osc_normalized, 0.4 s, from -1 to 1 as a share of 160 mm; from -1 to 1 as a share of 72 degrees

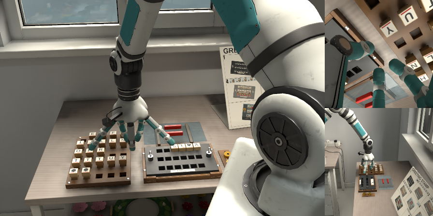R 489 -292 821, 0 0 -100, 49 -87 0, 31, tips 0 -24 147, 112 -36 129, 14 19 146, -14 19 146, -113 -37 129. Base. Camera 99 367 1350, 35 -80 -48, -92 -40 -1

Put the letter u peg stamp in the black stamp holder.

[0.268, 0.237, -0.154, 0.000, 0.000, 0.000, 0.60, 0.000, 0.000, 0.000, 0.000, 0.000, 0.000, 0.000, 0.000, 0.000, 0.000, 0.000, 0.000, 0.000, 0.000, 0.000, 0.000, 0.000, 0.000]
